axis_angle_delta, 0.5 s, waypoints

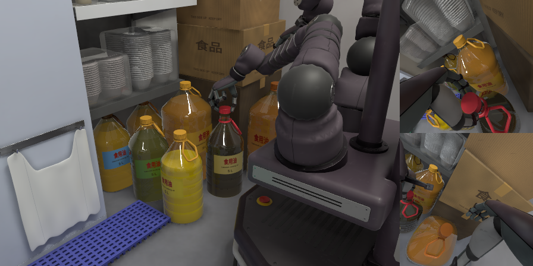R 449 -470 559, 0 0 -100, 99 -17 0, 114, tips 15 -24 137, 21 109 141, 4 109 141, -13 110 136, -28 111 118. L 594 -228 387, -1 0 -100, -93 -36 0, 41, tips 15 -11 139, 24 -67 141, 6 -67 140, -9 -36 58, -23 -36 52. Camera -244 869 912, 60 -68 -42, -75 -66 -2

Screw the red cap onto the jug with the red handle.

right position: 0.0 0.0 0.0; thumb: 0.0 0.0 0.0
left position: 0.0 0.0 -0.6; rotation: -0.71 -0.60 -0.36 0.1; gripper: 2.6; thumb: 0.1 -1.0 -0.1; index: -0.1 0.4 -0.1; middle: 0.0 0.6 -0.2; ring: 0.0 0.0 0.0
